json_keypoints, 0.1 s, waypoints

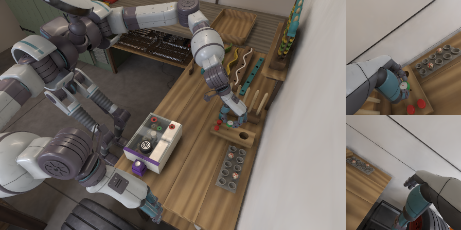R 750 -484 284, -1 0 -100, 100 0 -1, 119, tips 21 -14 152, 30 130 154, 6 130 155. L 908 55 99, 0 0 -100, -100 1 0, 25, tips 22 -34 153, 33 -79 154, 9 -79 154. Base. Camera 930 -586 880, -29 56 -78, 90 44 -2
{"right": {"points": [751.3, -483.8, 403.7, 680.8, -484.4, 284.3, 819.8, -484.2, 283.2], "thumb": [21.3, -13.6, 151.9], "index": [29.9, 129.6, 153.6], "middle": [5.8, 130.3, 154.5]}, "left": {"points": [907.9, 54.2, 218.8, 885.2, 55.0, 98.9, 929.8, 54.4, 98.7], "thumb": [21.7, -34.4, 152.6], "index": [33.3, -79.3, 154.1], "middle": [9.0, -79.4, 154.0]}, "base": [0.0, 0.0, 0.000]}

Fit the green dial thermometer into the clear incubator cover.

{"right": {"points": [750.5, -484.3, 403.6, 681.0, -484.3, 283.6, 820.0, -484.3, 283.5], "thumb": [21.2, -13.5, 151.9], "index": [30.0, 129.5, 153.6], "middle": [5.7, 130.2, 154.5]}, "left": {"points": [842.4, -4.8, 248.7, 827.1, -4.2, 128.7, 857.2, -4.7, 128.7], "thumb": [22.7, -46.7, 149.5], "index": [32.4, -73.5, 152.4], "middle": [8.8, -73.6, 151.9]}, "base": [-0.1, -0.4, -0.001]}
